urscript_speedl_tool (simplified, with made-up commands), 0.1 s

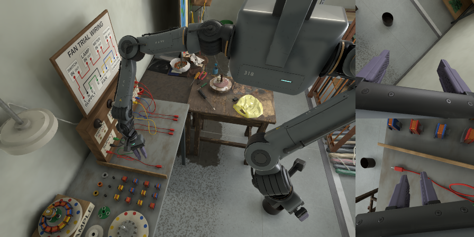R -228 936 539, 28 91 -29, -95 23 -19, 24. L 322 653 205, 52 85 2, 39 -22 -89, 94. Camera 1040, -3 76 65, 100 4 0

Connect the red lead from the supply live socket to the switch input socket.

right: speedl(in_tool([-0.003, -0.055, 0.076, 0.50, 0.33, -1.25]), a=5)
right: rq_move(190)
left: speedl(in_tool([0.000, 0.000, 0.000, 0.00, 0.00, 0.00]), a=5)
left: rq_move(0)
